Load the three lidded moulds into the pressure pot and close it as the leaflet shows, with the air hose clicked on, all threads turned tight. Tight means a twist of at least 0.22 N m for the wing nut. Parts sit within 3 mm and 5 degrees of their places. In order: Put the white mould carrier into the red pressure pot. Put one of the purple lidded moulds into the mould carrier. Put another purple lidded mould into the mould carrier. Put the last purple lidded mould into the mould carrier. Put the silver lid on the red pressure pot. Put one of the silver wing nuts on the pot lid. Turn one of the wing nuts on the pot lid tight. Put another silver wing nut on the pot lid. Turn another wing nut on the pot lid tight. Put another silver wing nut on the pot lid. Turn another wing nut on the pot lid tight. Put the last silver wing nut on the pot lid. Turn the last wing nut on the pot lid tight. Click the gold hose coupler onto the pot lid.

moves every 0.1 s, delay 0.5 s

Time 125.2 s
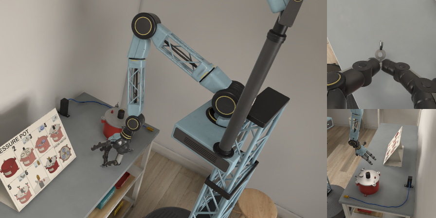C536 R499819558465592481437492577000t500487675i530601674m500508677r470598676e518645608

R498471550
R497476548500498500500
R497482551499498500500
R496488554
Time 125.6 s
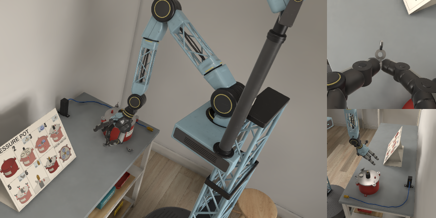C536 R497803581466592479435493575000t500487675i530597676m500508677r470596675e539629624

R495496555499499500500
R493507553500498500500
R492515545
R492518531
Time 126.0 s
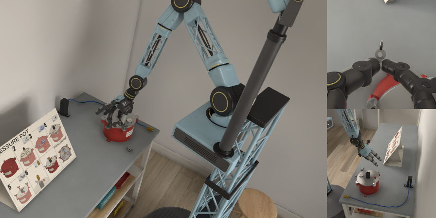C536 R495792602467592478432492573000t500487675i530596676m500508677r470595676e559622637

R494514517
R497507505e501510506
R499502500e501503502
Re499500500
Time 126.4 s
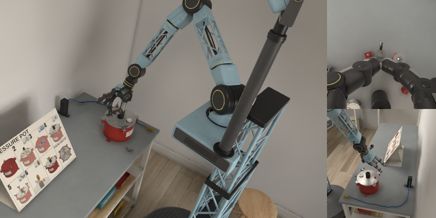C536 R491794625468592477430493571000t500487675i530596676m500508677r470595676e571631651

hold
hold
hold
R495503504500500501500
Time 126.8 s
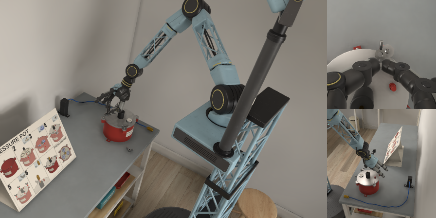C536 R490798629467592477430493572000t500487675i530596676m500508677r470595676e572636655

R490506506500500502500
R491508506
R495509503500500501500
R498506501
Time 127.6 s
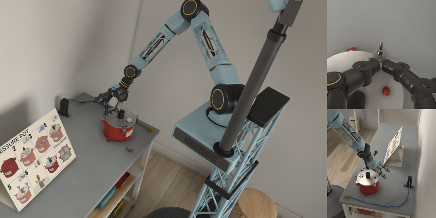C536 R486802631466591477431492572000t500487675i530596676m500508677r470595676e571641657

hold
R500501500
R500503500
R500505500
R500505499
R500504499
R501504500
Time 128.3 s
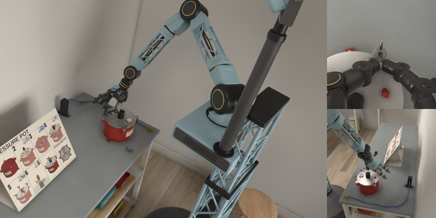C536 R486802631465591477431491572000t500487675i530596676m500508677r470595676e571641657

R501500500
R500499500
hold
hold
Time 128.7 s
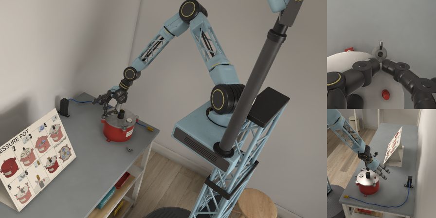C536 R486804631465591477431491572000t500487675i530596676m500508677r470595676e570643657

hold
hold
R501500500500503500500t500505498i500499500m500492497
R502500500500506500500t500500499i500501500m500499500
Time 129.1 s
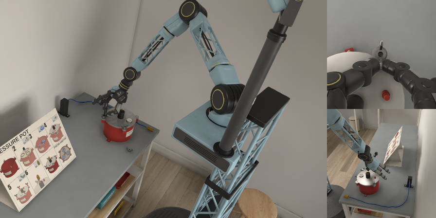C536 R486804631465591477431491572000t500487675i530596676m500508677r470595676e570643657

R502500499500507500500t500499500i500501500m500501500
R502500499500506500500t500499500
R500499499501504498500t500499500i500499500m500500499
R498499498502501495500t500498500m500500499
R496498495504500491500t500495500i500501499m500504499r500502499
R495498495505501489500t500491501i500515492m500511500r500515492e458481463
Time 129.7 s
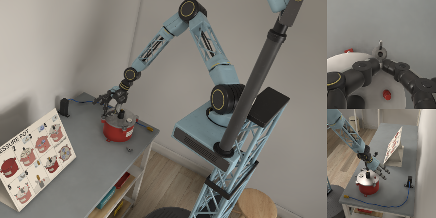C536 R486804631464591479435491575001t500486675i530597676m500510678r470595676e568641655

R494498495506501487500t500488501i500519489m500515500r500517491e456484459
R494499496507500485500t500487501i500521486m500514500r500516490e455487456
R493499495507500485500t500491500m500508500r500515489e455491454
R493499495507501487500t500496500i500510492m500503500r500513490
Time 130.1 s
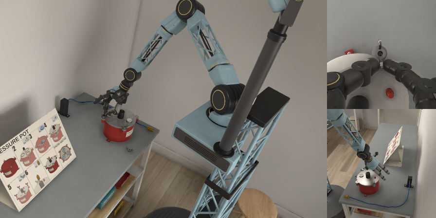C536 R486804630467593483438493578004t500485675i530596676m500512678r470595676e559636647

R495499496506500489500i500506495r500509493
R497499498504500491500i500504496r500505496
R498500499503500495500
hold
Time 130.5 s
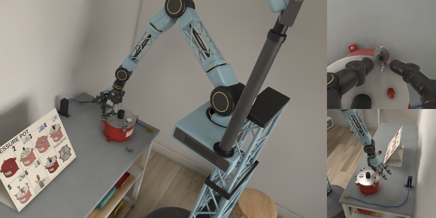C536 R484803628485599492438497578031t500473676i530616664m500527678r470612666e543631630

Ri500501499
hold
R499500500
R491500500500501500500
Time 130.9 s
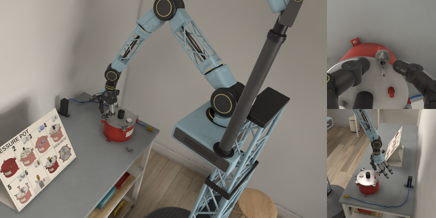C536 R483803627499600499439500579034t500470676i530623658m500528678r470623658e534630619

R481500501500502500500
R476500509500502500500
R477500519500503500500
R490500528500504500500
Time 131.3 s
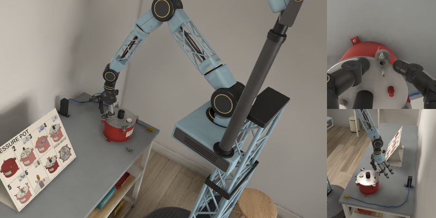C536 R482803627500600500438500579034t500470676i530624657m500528678r470624657e533630618

R507500532500503500500
R524500521500503501500t500503499
R535500504500503501500
R528500483500503500500t500501500
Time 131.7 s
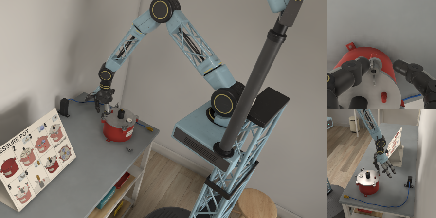C536 R474803629500600500440500580036t500469676i530624657m500528678r470624657e531634619

R513501468500503500500
R491501470500503499500t500498501
R474500481500503499500t500497501
R471500503500504500500t500497501e491511499
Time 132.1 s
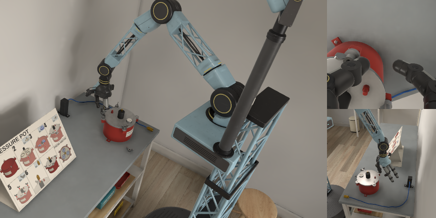C536 R478803639500600500445500584033t500471675i530624657m500528678r470624657e535633624

R477500522500504500500e500513511
R497500531500504500500e508508517
R516500529500503501500
R531500514500503501500t500502499
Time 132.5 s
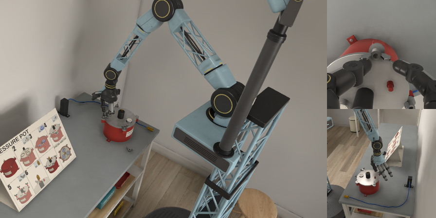C536 R481803629500600500449500586033t500472676i530624657m500528678r470624657e531632617

R536501495500503500500t500502499
R522501476501503500500
R501501466501503500500
R481500475500503499500t500498501
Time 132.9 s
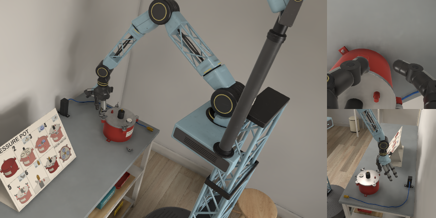C536 R474803636500600499454500589036t500468676i530624657m500528678r470624657e533635623

R470500492500503499500t500497501
R473500513500503500500
R484500528500504500500
R506500531500504500500
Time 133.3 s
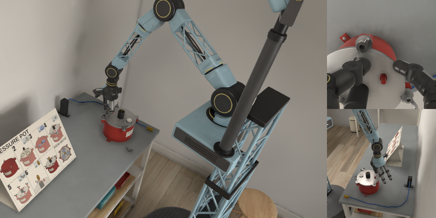C536 R485804633499600500459500591032t500472675i530624657m500528678r470624657e533630618

R525500524500503501500e517497518
R535501505500503500500t500503499e514490509
R532500485500503500500
R513501471500503500500
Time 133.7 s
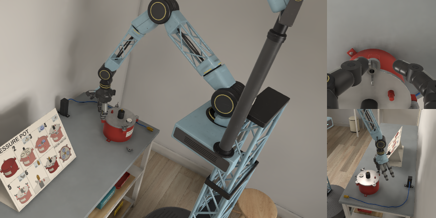C536 R475804632500600500464500593037t500467676i530624657m500528678r470624657e530634618

R491501468500503500500
R476501483500503500500t500498501
R469500501500503499500
R478500520500503500500t500498501
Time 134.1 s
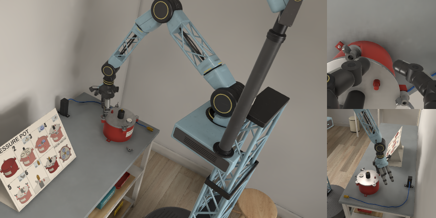C536 R484804638500600499469500595033t500471675i530624657m500528678r470624657e534631621

R494500532500504500500
R516500529500504500500
R531500517500503500500t500503499
R536501495501502500500t500503499
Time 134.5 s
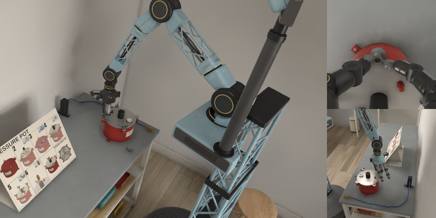C536 R480804629500600500474500597034t500470676i530624657m500528678r470624657e529632615

R525501476t500501500
R502501468500500500500
R481501472t500498501e487501484
R472501489e489508492
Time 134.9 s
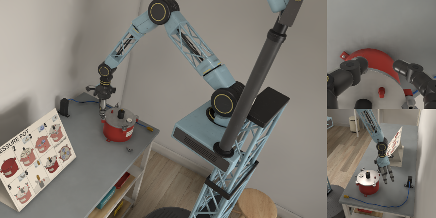C536 R479804639500600499480501598036t500469676i530624657m500528678r470624657e532633621

R472500508t500497500e493512501
R481499519t500498500e500510509
R493499523e505507513
R503500520t500503499e507503512
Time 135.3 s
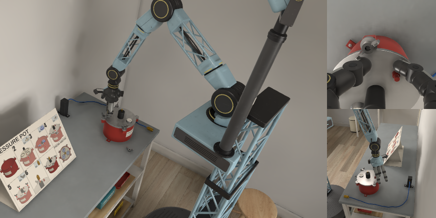C536 R485804631499600500481500598032t500472675i530624657m500528678r470624657e530630615

R506500517e506501509
R506501512t500512498e504500506
R506501509t500516498e503500504
R507501509t500519497
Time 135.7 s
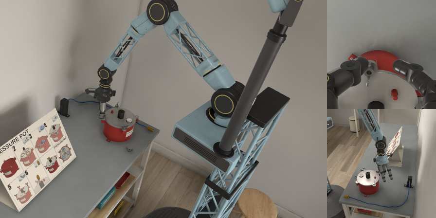C536 R476805633500600500481500598039t500466677i530624657m500528678r470624657e529634617

Rt500522496
Rt500524495
Rt500527495
R506501510t500528494
